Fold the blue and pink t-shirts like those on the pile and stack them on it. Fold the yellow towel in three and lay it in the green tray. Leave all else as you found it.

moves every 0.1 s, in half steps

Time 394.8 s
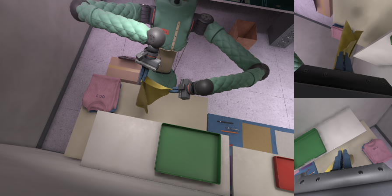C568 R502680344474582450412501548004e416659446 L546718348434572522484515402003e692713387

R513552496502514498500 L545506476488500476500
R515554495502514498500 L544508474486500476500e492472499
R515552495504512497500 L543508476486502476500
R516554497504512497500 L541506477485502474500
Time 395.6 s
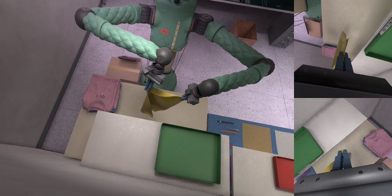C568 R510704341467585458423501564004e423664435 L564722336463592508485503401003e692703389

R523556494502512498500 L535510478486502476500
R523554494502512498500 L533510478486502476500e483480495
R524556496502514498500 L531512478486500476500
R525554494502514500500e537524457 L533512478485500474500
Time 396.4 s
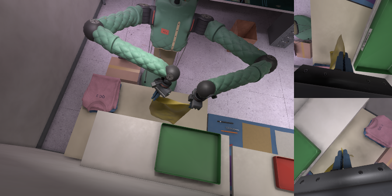C568 R521727337462586467435500576004e434672422 L578728326495600492482491402003e691695390

R504514499 L506502497
R501502504500502500500 L500496502
hold
hold
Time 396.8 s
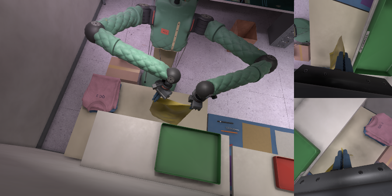C568 R521729336461587468437500577004e435673421 L579729325498599490482490402003e690695390

hold
hold
R498498500 L494498503
hold
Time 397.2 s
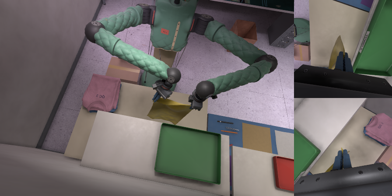C568 R522729336461587468437500577004e435673421 L579729325497599490482490402003e690695390

hold
R499496504
hold
hold
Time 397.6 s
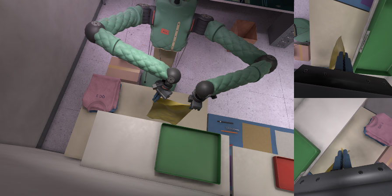C568 R522729336461587468436500577004e435673421 L579729326497599490482490402003e690695390

hold
hold
hold
hold
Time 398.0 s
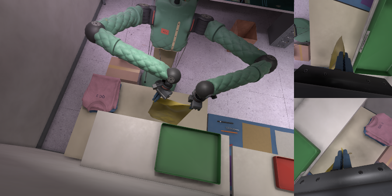C568 R522729336461587468436500577004e435673421 L579729326497599490482490402003e690695390

hold
hold
hold
hold
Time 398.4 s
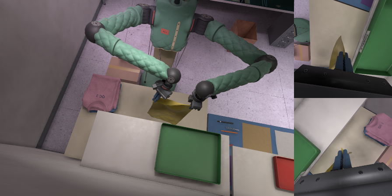C568 R522729336461587468437500577004e435673421 L579729326497599490482490402003e690695390

hold
hold
hold
hold
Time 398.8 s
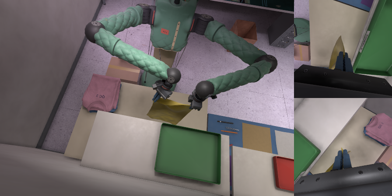C568 R522729336461587468436500577004e435673421 L579729326497599490482490402003e690695390

hold
hold
hold
hold
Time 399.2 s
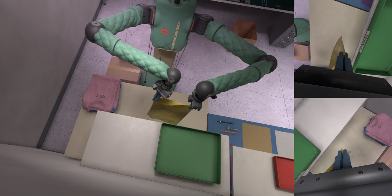C568 R522729336461587468436500577004e435673421 L579729326497599490482490402003e690695390

hold
hold
hold
hold
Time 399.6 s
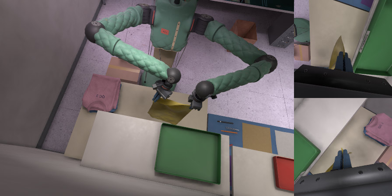C568 R522729336461587468436500577004e435673421 L579729326497599490482490402003e690695390

hold
hold
hold
hold
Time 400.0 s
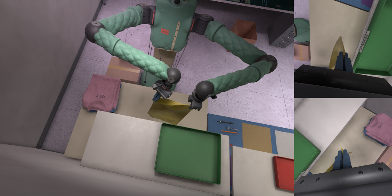C568 R522729336461587468436500577004e435673421 L579729326497599490482490402003e690695390

hold
hold
hold
hold
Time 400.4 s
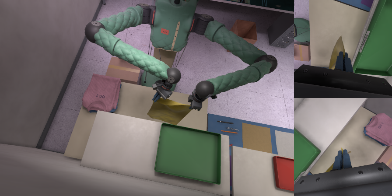C568 R522729336461587468437500577004e435673421 L579729326497599490482490402003e690695390

hold
R498502498 L495498497498500498500
R496508490 L494502491
R493514483 L493504485
R492518477 L495506481498500500500
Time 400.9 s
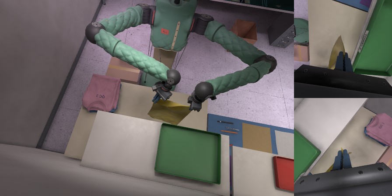C568 R521731334461587468436500577004e436674420 L578730323498599490482489402003e689696389

R494520475 L494506479
R494520477 L494508479
R494518477 L492506479496500501500
R492518475 L493504481
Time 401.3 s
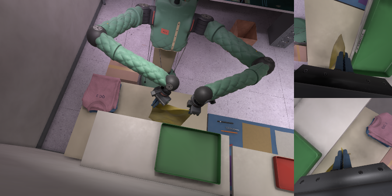C568 R520736328461587468437500577004e437677417 L577732318498599489482489402003e687697387

R492520475 L492504479
R492520477 L492506479498500500500e477506486
R492520475 L492508479
R492518477 L492506479496500501500
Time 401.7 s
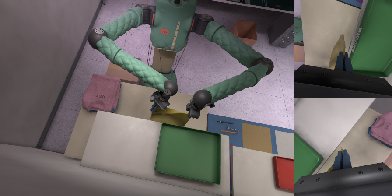C568 R519741322461587469437500577004e438680415 L576734313498599488482487402003e684697386

R495516481 L495504483
R496510487 L496502489
R497504496
R498498502
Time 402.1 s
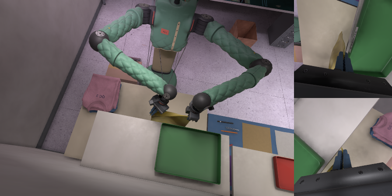C568 R518744319461587468437500577004e439682414 L575736310497599487482486403003e683698385

hold
L498496502
hold
hold
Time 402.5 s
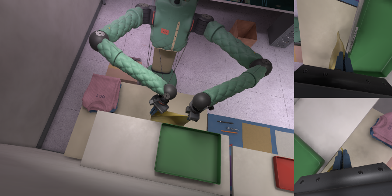C568 R518743319461587468436500577004e439682414 L575736310497599486482486403003e683698385

hold
hold
hold
hold
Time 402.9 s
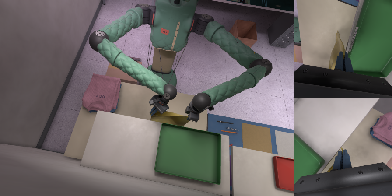C568 R518744319461587468436500577004e439682414 L575736310497599487482486403003e683698385

hold
hold
hold
hold
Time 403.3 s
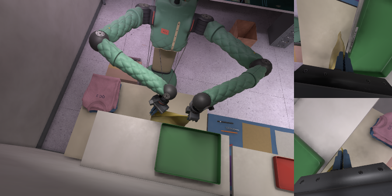C568 R518744319461587468436500577004e439682414 L575736310497599486482486403003e683698385

hold
hold
hold
hold
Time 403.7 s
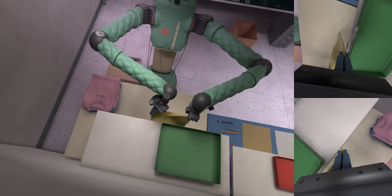C568 R518744319461587468436500577004e439682414 L575736310497599487482486403003e683698385

hold
hold
hold
hold
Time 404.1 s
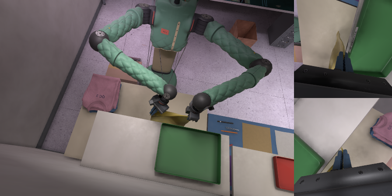C568 R518744319461587468436500577004e439682414 L575736310497599486482486403003e683698385

hold
R499510508 L499508508498500500500
R500526514 L500522514
R503542526 L504538526496500501500
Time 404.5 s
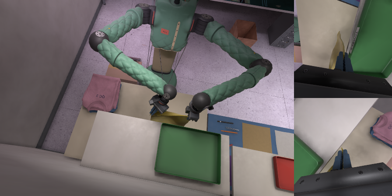C568 R518746320461587468437500577004e439684414 L576738311497599486482486403003e684699385

R504548536e499526492 L508546535494500501500e521526504
R507544552e497520494 L511542551492500501500e528522511
R511532561 L513530563e531518515
R512522569 L514522569496500501500
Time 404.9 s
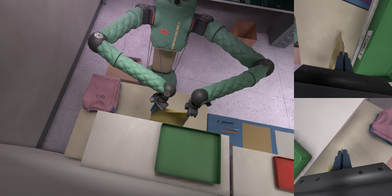C568 R520755329461586468436500577004e436686414 L578747320497598482482481403003e692702389

R512520569 L514520569496500501500
R512524567 L512524567
R513530563 L513530563
R511536561 L512536559e522516512
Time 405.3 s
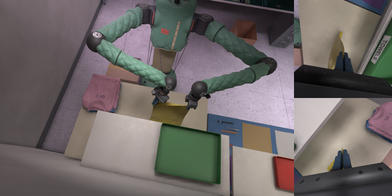C568 R523760341461586468436500577004e433687415 L581752332496598480482479404003e700706394

R510540557 L512538557502500500500
R510544557e501520492 L510542557
R510544555 L510544555502500500500
R510546555 L510546555
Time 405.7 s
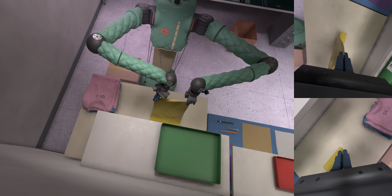C568 R525770353461586468436500577004e432690415 L584762344496598481482480404003e705709397

R509550553 L511550553502500500500
R507550552 L511550551
R507548550 L509548549502500500500
R509550551e510530486 L509550551504500499500e511522504
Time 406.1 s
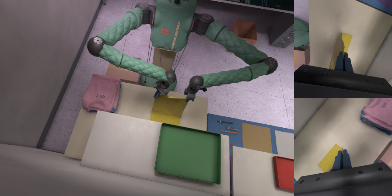C568 R528781364461587468436500577004e432696413 L586773355497598482482482403003e709714400

R509548551e510528486 L509548551
R509548551e511534484 L509550553504500499500
R509550551e509536484 L509550551506500499500
R509552551 L509550549506500499500
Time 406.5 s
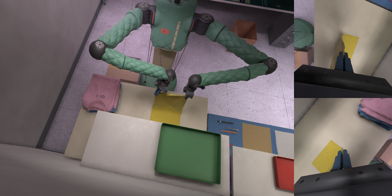C568 R530791374461587468436500577004e434701411 L589783365497599485482485403003e712718402

R509552549 L511552551506502499500
R507552550 L511552551506500499500
R507552550 L509550549506500499500
R509552549e518538485 L509552549506500499500
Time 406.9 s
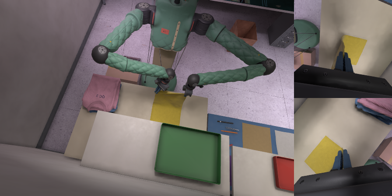C568 R532803383461587468437500577004e436708408 L591795375498599489482489402003e714723404

R508550545 L508550545506500499500e502526502
R507542537 L509544539506500499500e500518502
R503528528 L505528528
R499518518 L501516518
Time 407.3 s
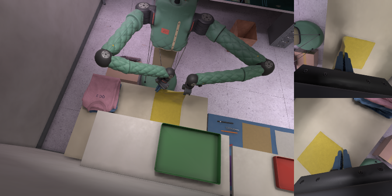C568 R533812391461587468437500577004e439714405 L593804382498600493482492402003e716727405

hold
hold
L498498502
hold
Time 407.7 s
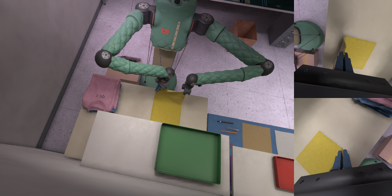C568 R533812391461587468437500577004e440714405 L593805383498600493482492402003e716727405

hold
hold
hold
hold
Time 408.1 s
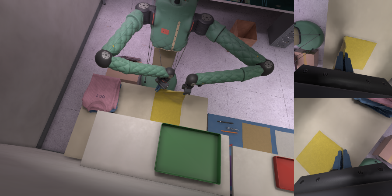C568 R533812391461587468436500577004e440714405 L593805383498600493482492402003e716728405

R500504512502500500500 L502502512502500500500
R503512520502498498500 L504510522506500499500
R507520531502496498500 L507520531508500497500
R509528537502494498500 L509528539508500497500
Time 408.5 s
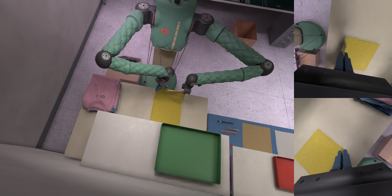C568 R534815394463587469435500576004e440717405 L594808386499600496482496402003e716729405

R510534537504494497500 L511534541510500498500
R510538535503492495500 L511538539510500498500
R512540532503492495500e509532494 L509540531512500498500
R511542527503492495500 L508544525512500498500
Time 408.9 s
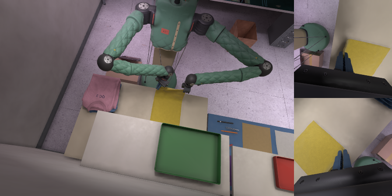C568 R537823401467589468431500573004e441723404 L596816393500600502482502402003e717733407

R512544520504494497500 L509546519514500498500e493518495
R511544514 L508546513516500497500
R510544508 L505546507520500497500
R508542501 L504546499524500496500
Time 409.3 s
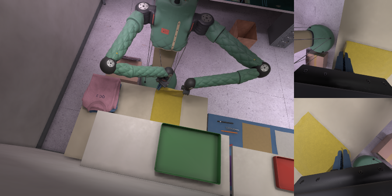C568 R539833404468590469429500571004e444731402 L598826396502599514482514403003e716737406

R501532484500498498500 L499536484521500494500
R495522470e498508502 L494524468517500495500
R492514465e496500503 L491516461516500497500
R494512465e498498500 L491516459516500497500
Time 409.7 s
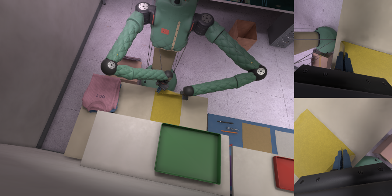C568 R539838399469590469429500570004e445733402 L597832390505596528482528406003e711739401

R492514467 L491518461514500498500
R492520465 L491524461514500498500
R494518467 L491522463514500498500e460514470
R494522468 L491526463512500498500e460512470
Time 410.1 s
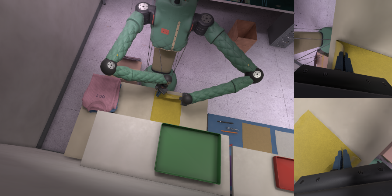C568 R538843391469590469429500570004e444734403 L596838381506592538483538409003e705742396

R495522470 L494528465511500496500
R493522469 L494530467511500496500
R493522471 L492530467512500498500
R493524471 L492532467510500498500
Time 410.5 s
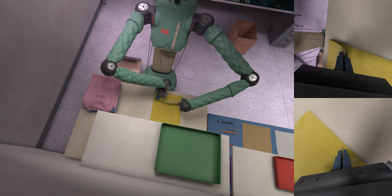C568 R537848384469590469429500570004e444737403 L594844374508589546484546413003e698746392

R494524475e508516499 L493532469510500498500
R494522475e511510496 L493532471508500499500
R495518481e508514499 L494528477506500499500
R496514487e504514499 L496520487506500497500
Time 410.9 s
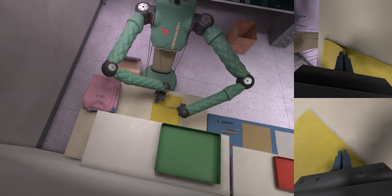C568 R536853379469590469429500570004e445739402 L593852367509586551484552416003e692750389

R497504494 L497506492
hold
hold
hold
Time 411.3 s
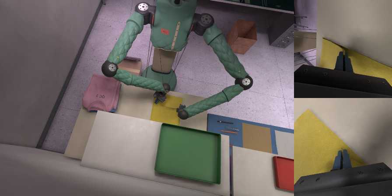C568 R536854378469590469429500570004e445739402 L593853366510585552485553417003e691751388

R497498492 L497498494
R494500487 L496500489
R494500491 L496500490
R498500498
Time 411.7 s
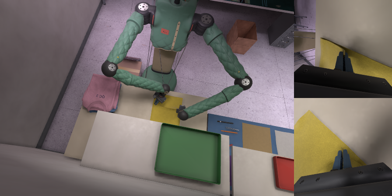C568 R535854376469590469429500570004e444739403 L593853364510585552485553417003e689751387

hold
hold
hold
hold
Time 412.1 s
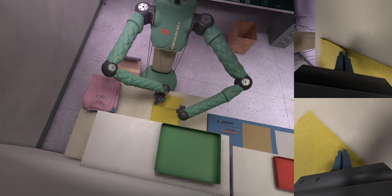C568 R535854376469590469429500570004e445739403 L593853364510585552485553417003e690751387

R498496500500500500530 L498496500500500500531
R498494498 L498492498
R496492499 L497488496
R496490499 L497486494
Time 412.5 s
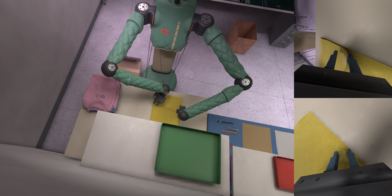C568 R535854375469590469429500570035e444739403 L593852363510585552485553417034e689751387

R496488501 L497486492498500500500
R498486500 L497486492
R498488502 L497486492
R498488502 L497488494498500500500
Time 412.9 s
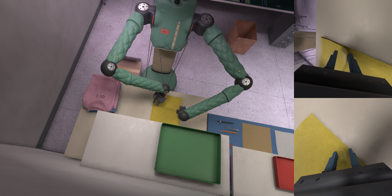C568 R534852375469590469429500570034e443738403 L592850361509585551484552416034e689750387

R498490502 L499490494
R498488500 L499490496498500500500
R498484500501494496500 L497486492496500501500
R495474497501486492500 L496480487494500501500e488490492
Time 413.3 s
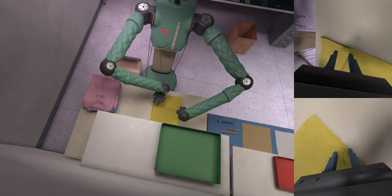C568 R534849374472591469427501568034e442736404 L592848359509586549484550415034e690749387

R492462491502476486500 L494474479490500502500
R492454489503472481500e448464527 L492470475488500502500
R495466493502480487500 L493478483490500502500
hold
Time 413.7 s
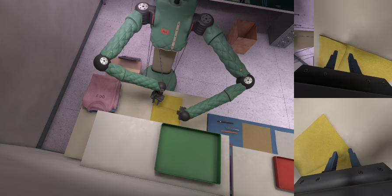C568 R533842373485593466418507556034e433729408 L591844355508590544484544412034e690746386

hold
L502498502
hold
hold
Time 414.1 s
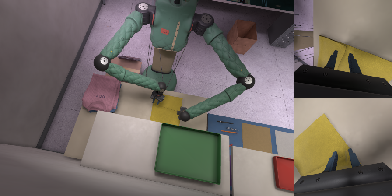C568 R533843372485593466418507556034e433729408 L591844355508590544483544412034e690745387

L497494505
R497496505
hold
R498498502
hold
